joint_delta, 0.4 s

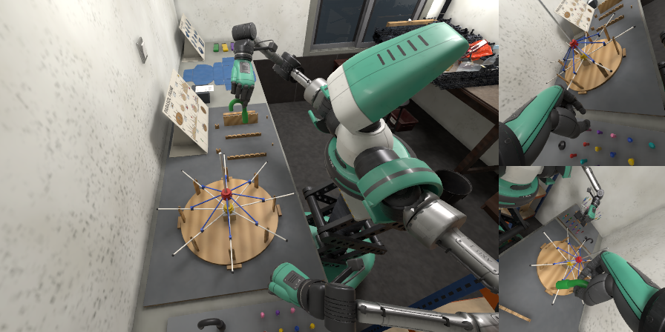R joints 119 68 -66 106 128 -91 -43, 421 -211 378, 20 0 -98, -1 100 0, 4, tips 15 33 124, 16 58 125, 7 45 63, -10 43 56, -22 42 51. L joints 75 109 -59 124 125 -61 -46, 384 345 173, 0 0 -100, -56 83 0, 4, tips 15 -33 125, 15 -61 126, 7 -44 74, -10 -40 66, -21 -39 60. Torso joints 173. Base. Camera 494 516 826, -8 -68 -73, -99 14 -2

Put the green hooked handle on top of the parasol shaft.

R550298472385447531578496t502513496i502487496m500500500r500499500l500500500 L501500500500501499500499t500500500i500500500m500500499r500500500l500500500 B500500500
